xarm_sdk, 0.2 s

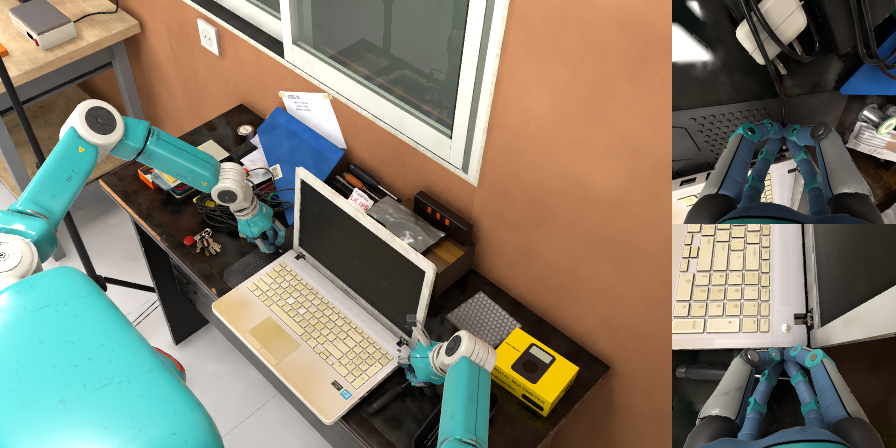R 560 -141 25, 0 58 -81, 70 -59 -41, 3, tips 0 -8 123, 8 0 123, 0 9 123, -9 0 124. L 563 295 31, 29 -17 -94, 70 71 9, 7, tips 0 8 120, 9 0 121, 0 -12 123, -13 0 123. Camera -27 -597 1213, 45 51 -73, 73 -68 -2
right.set_servo_cartesian([559.6, -140.9, 24.5, -153.0, -24.0, 38.2])
right.set_gripper_position(23)
right.move_thumb(0.0, -8.2, 123.2)
right.move_index(7.9, 0.0, 123.2)
right.move_middle(0.0, 8.7, 123.4)
right.move_ring(-8.9, 0.0, 123.6)
left.set_servo_cartesian([563.0, 295.2, 30.9, 174.8, 18.9, 133.9])
left.set_gripper_position(45)
left.move_thumb(0.0, 8.1, 120.5)
left.move_index(8.6, 0.0, 121.3)
left.move_middle(0.0, -12.0, 123.3)
left.move_ring(-12.9, 0.0, 123.2)

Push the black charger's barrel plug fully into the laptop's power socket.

right.set_servo_cartesian([559.4, -138.4, 24.5, -152.9, -24.0, 38.3])
right.set_gripper_position(18)
right.move_thumb(0.0, -8.3, 122.8)
right.move_index(8.4, 0.0, 122.9)
right.move_middle(0.0, 8.1, 122.7)
right.move_ring(-8.4, 0.0, 122.8)
left.set_servo_cartesian([563.1, 294.0, 30.3, 174.9, 19.0, 133.9])
left.set_gripper_position(0)
left.move_thumb(0.0, -7.9, 109.4)
left.move_index(-17.4, 0.0, 101.3)
left.move_middle(0.0, 19.0, 99.3)
left.move_ring(18.1, 0.0, 100.2)
